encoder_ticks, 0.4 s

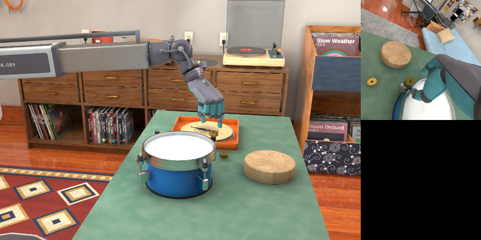R joints 17 94 250 -24 -66 45, 820 -294 176, 1 2 -100, 54 -84 -2, 25, tips 15 17 122, 15 80 123, 6 36 87, -9 32 79, -18 32 70. Torso joints 609. Base. Camera 449 -1343 592, 24 91 -35, 97 -25 0
2241,3113,250,1776,1297,2559,25,15,17,122,15,80,123,6,36,87,-9,32,79,-18,32,70,609,0,0,2048

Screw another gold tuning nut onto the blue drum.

2234,3118,254,1796,1308,2518,23,15,20,122,14,80,123,6,36,87,-9,32,78,-18,33,70,609,0,0,2048
